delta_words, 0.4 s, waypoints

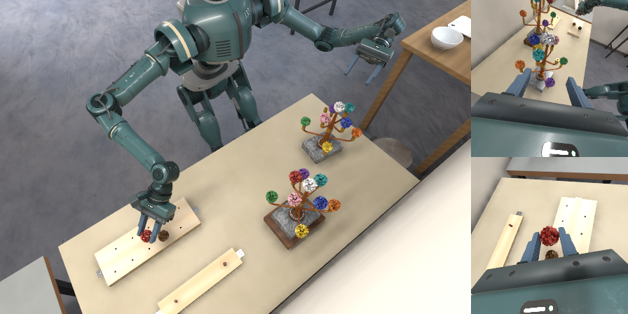R -287 816 238, -35 68 -65, -88 1 48, 36. L 411 674 747, -56 49 -67, -77 -1 64, 70. Base. Camera 945, -2 85 53, 100 3 0

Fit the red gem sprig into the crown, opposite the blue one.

R right 119 up 34 away 84 ccw 19 close 12 L right 0 B500500500
